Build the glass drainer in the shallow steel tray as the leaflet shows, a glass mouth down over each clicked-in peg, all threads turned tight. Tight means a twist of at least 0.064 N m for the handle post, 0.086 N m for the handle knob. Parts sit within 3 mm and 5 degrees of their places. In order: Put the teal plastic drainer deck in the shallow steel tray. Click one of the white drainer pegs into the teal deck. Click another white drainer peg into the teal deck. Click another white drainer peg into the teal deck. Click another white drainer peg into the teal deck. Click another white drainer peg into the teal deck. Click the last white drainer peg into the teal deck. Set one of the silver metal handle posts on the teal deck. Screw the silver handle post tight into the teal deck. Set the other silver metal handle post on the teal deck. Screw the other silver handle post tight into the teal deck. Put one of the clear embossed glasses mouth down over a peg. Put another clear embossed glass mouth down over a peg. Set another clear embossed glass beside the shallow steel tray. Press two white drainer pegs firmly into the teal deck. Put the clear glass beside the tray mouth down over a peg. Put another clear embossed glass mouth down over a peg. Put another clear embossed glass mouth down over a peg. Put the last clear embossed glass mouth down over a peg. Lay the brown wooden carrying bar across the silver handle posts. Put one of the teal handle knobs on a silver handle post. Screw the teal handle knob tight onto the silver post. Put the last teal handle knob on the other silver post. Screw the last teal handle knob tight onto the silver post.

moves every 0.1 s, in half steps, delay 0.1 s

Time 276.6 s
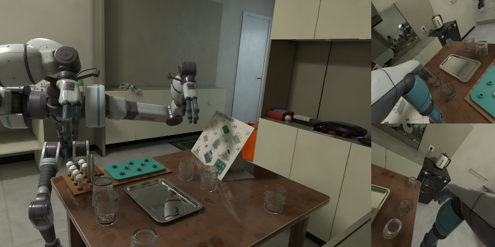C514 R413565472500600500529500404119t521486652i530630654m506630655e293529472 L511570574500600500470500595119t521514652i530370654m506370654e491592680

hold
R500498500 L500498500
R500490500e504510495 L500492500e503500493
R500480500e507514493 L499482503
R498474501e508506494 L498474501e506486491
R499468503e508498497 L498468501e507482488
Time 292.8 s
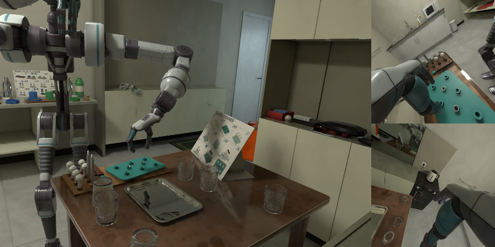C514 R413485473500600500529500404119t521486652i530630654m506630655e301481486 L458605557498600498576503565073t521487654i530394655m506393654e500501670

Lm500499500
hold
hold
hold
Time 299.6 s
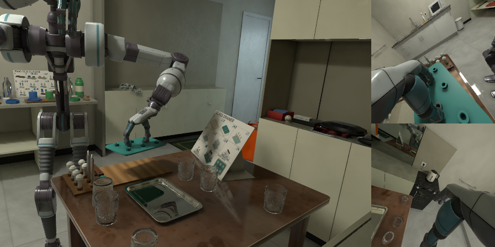C514 R413486472500600500529500404119t521486652i530630654m506630655e301481486 L452594562498600498572503569093t522498653i531388655m505381654e492512686

L499390498
L499390498e493504512
L499394498t499480500i498509500m503511500e499494503
L496406498e502496496
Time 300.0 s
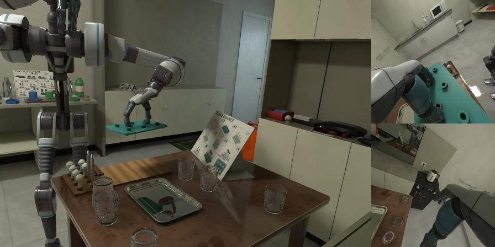C514 R413486472500600500529500404119t521486652i530630654m506630655e301480486 L452571563499600498572503569093t522498653i531389655m505381654e490514690

L496424498
L498444497501500502500
L499466498
hold
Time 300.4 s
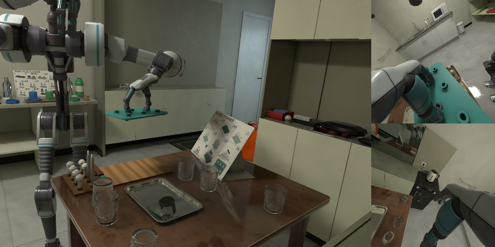C514 R412486472500600500529500404119t521486652i530630654m506630655e301481486 L452559562498600498572502569093t522498653i531389655m505381654e490514689

L500496500
hold
hold
L500480500
L500464500
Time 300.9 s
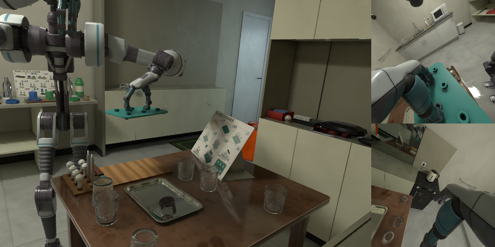C514 R413486472500600500529500404119t521486652i530630654m506630655e301481486 L452559562498600499572502569093t522498653i531389655m505381654e490514689

L500462500
L497470499
L498482501
L500492500
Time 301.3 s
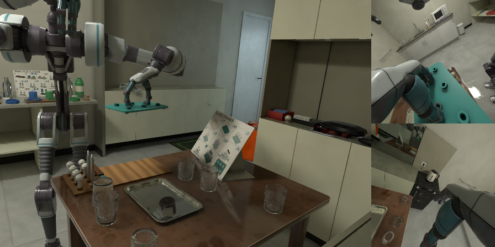C514 R412486472500600500529500404119t521486652i530630654m506630655e301481486 L452552562498600498572502569093t522498653i531389655m505381654e491514688

hold
hold
hold
Le498516497
Le496526498
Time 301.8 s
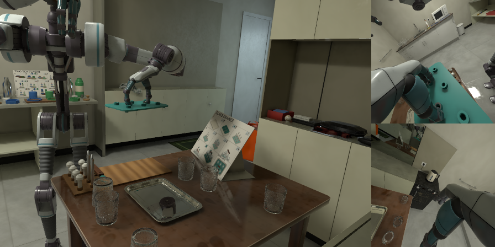C514 R413486472500600500529500404119t521486652i530630654m506630655e301481486 L452551562498600499572502569093t521498653i531389655m505381654e491515687

Li497509500m503511500e494534492
L501498502e493538493
Le493536493
Le492540491
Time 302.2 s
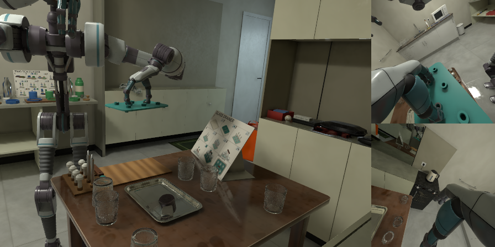C514 R413486472500600500529500404119t521486652i530630654m506630655e301481486 L452551562498600498572503569093t521498653i531389655m505381654e489523686

Le492542491
L500498500e491542490
Le489546488
L501498502e487548485
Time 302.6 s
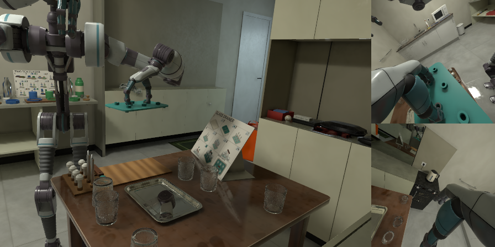C514 R412486472500600500529500404119t521486652i530630654m506630655e301480486 L452551562498600498572503569093t521498653i531389655m505381654e487532684

Le486548483
Le491534487
hold
hold
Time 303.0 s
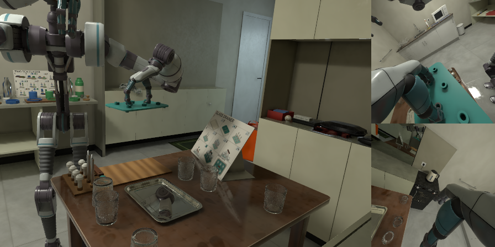C514 R413486472500600500529500404119t521486652i530630654m506630655e301481486 L452552562498600498572503569093t521498653i531389655m505381654e485540681

hold
hold
hold
L507512488500490500500
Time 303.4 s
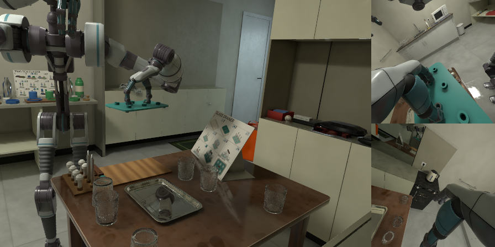C514 R412486472500600500529500404119t521486652i530630654m506630655e301481486 L452551562498600498572503569093t521498653i531389655m505381654e485539681

L515526473500482500500t499480500i496509500m504511500
L524542457501472502500
L531554445500466500500
L533564439500460500500
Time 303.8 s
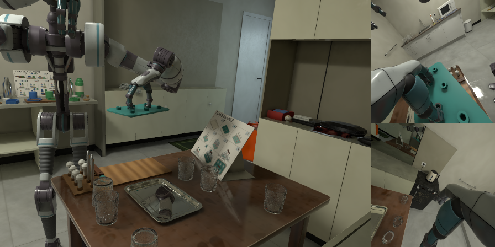C514 R412486472500600500529500404119t521486652i530630654m506630655e301481486 L456558555498600499561502580093t521498653i530389655m505381654e486539680

L536566435499458498500
L537566434499456498500e506508477
L537566434499456498500e503518472
L537566434497456499500e499528467
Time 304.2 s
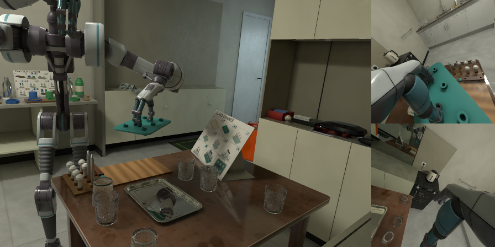C514 R412486472500600500529500404119t521486652i530630654m506630655e301480486 L463573541498600500533500594093t521498653i530389655m505380654e488539674

L537566434497456499500e495542460
L538570435499456498500e486560454
L539568433498456497500e477570448
L537566434498456497500e466580443
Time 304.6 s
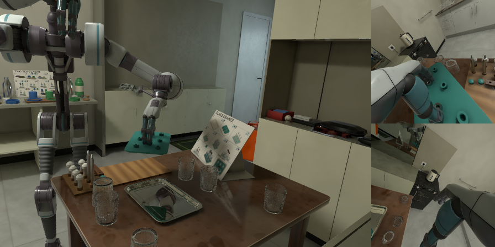C514 R413486472500600500529500404119t521486652i530630654m506630655e301480486 L471588527497600500501500600093t521498653i530389655m505380654e486550664

L536568435499458498500
L536570435499456498500
L537570434499456498500
L536568435499456498500
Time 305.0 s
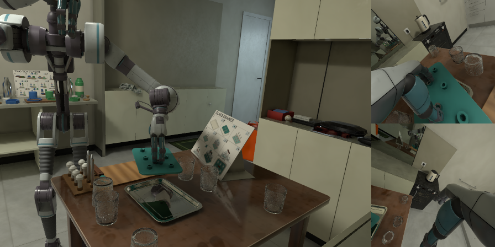C514 R413486472500600500529500404119t521486652i530630654m506630655e301481486 L479603512497600500470499595093t521498653i530389655m505380654e477567650

L535566438501458497500
L527556450499466496500
L517546464499476496500
L509538482501486497500
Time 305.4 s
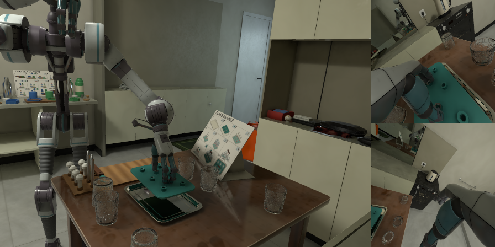C514 R413486472500600500529500404119t521486652i530630654m506630655e301481486 L486616500497600500445499584093t521498653i530389655m505380654e468578637

L504534492
L502520499
hold
hold
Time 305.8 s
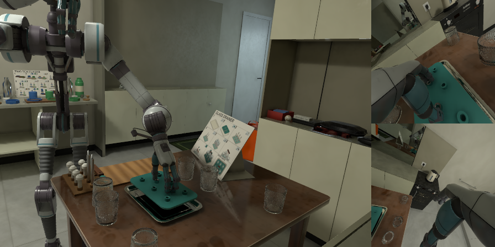C514 R413486472500600500529500404119t521486652i530630654m506630655e301481486 L486622498498600500442498581093t521498653i530389655m505380654e466580636

L499496498499500498500
L500498500
L499500498
L499510488497506499500
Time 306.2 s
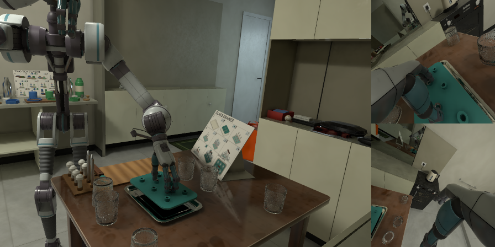C514 R412486472500600500529500404119t521486652i530630654m506630655e301481486 L486622498498600500442499581093t521498653i530389655m505380654e466580636

L499522477496512501500t501479500
L498530482497510499500
L500530493
L500524500
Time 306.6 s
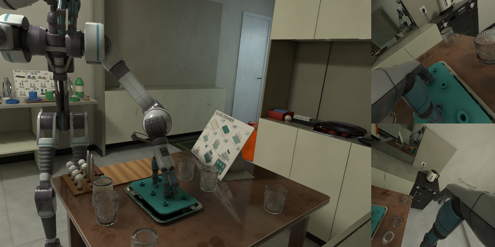C514 R413486472500600500529500404119t521486652i530630654m506630655e301481486 L486627495498600498447501585093t521498653i530389655m505380654e465581634

L498514501
L498506501
hold
hold
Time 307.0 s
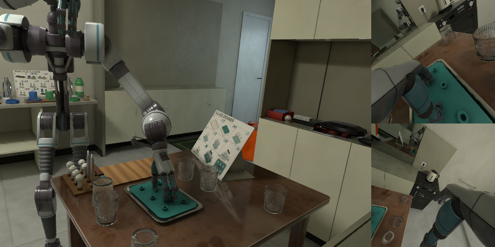C514 R412486472500600500529500404119t521486652i530630654m506630655e301481486 L486630495499600498447501585093t521498653i530389655m505380654e464581634

L500500500501500502500
hold
hold
L500496500
L500494500
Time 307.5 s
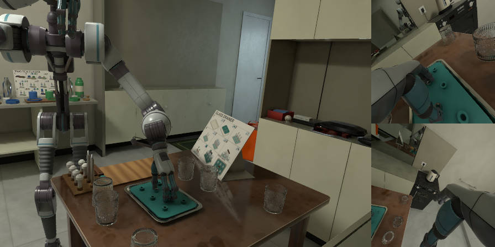C514 R412486472500600500529500404119t521486652i530630654m506630655e301481486 L486630495499600497447502585093t521498653i530388655m505380654e464581635

L498494501
hold
L498498501
L500500500
L500502500
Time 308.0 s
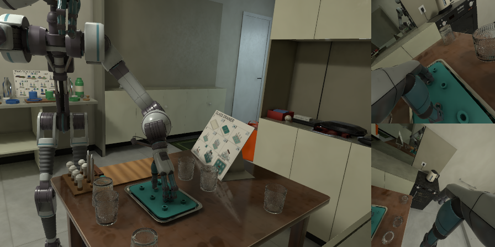C514 R412486472500600500529500404119t521486652i530630654m506630655e301481486 L486630495498600498447501585093t521498653i530388655m505380654e464581635

hold
L498502501
hold
hold
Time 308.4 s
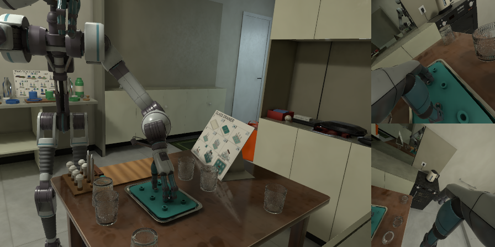C514 R412486472500600500529500404119t521486652i530630654m506630655e301481486 L486630495499600497447502585093t521498653i530388655m505380654e464582635

L500500500
L500502500t501485500i498507500m502508500
L500500500t500495500i499502500m501503500
Lt499500500i500499500m500499500
Lt500501500
Li500499500m501499500
Lt500501500
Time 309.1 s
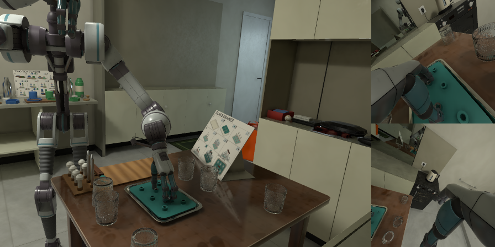C514 R412486472500600500529500404119t521486652i530630654m506630655e301481486 L486630495499600497447501585096t521500653i531387655m505379654e464582635

Lt500503500i499497500m501497500
Lt500508500i499490500m501493500
Lt501509500i499487499m500490500
Lt501510499i499488498m500490500
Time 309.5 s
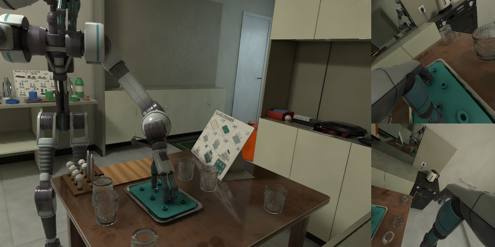C514 R412486472500600500529500404119t521486652i530630654m506630655e301481486 L486630495498600498447501585113t521507653i530377655m506372654e464581635

Li500494499
Lm500499501
Lm500503501
Lm500504500
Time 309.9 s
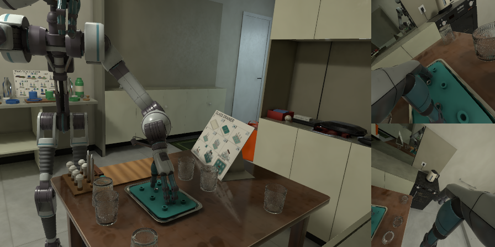C514 R412486472500600500529500404119t521486652i530630654m506630655e301481486 L486630495498600498447501585119t522513652i530371654m506367655e464581635

Lm500504500
L500500500m500503500
hold
L500498500
hold
L500498500m500499500
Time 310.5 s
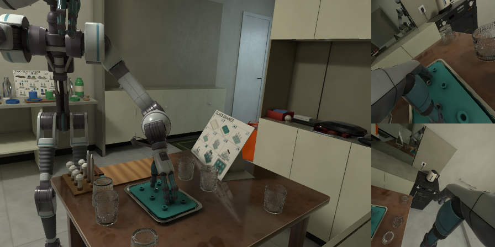C514 R412486472500600500529500404119t521486652i530630654m506630655e301481486 L486630495498600498447501585119t522513652i530371654m506371655e464581635

L500496500m500499500
L500482500
L500466500
L500464500m500501500
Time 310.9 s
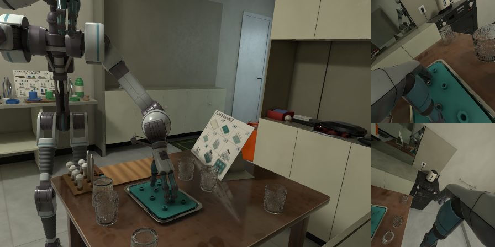C514 R412486472500600500529500404119t521486652i530630654m506630655e301481486 L486627495498600498447501585119t522513652i530371654m506370655e465581635

L500472500
L500484500
hold
hold
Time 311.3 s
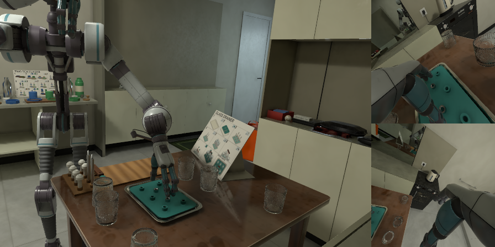C514 R412486472500600500529500404119t521486652i530630654m506630655e301481486 L486622495498600498447501585119t522513652i530371654m506371655e466580634

hold
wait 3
L501500502
hold
hold
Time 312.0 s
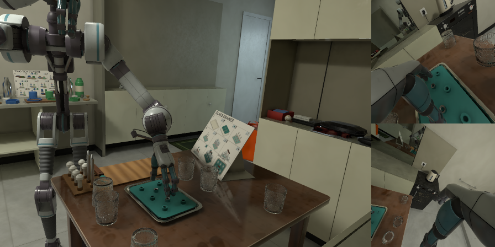C514 R412486472500600500529500404119t521486652i530630654m506630655e301481486 L486622495498600498447501585119t522513652i530371654m506371655e466579635

hold
hold
Li501500500m501500500
Li502500500m502499500
Li503499500m503499500
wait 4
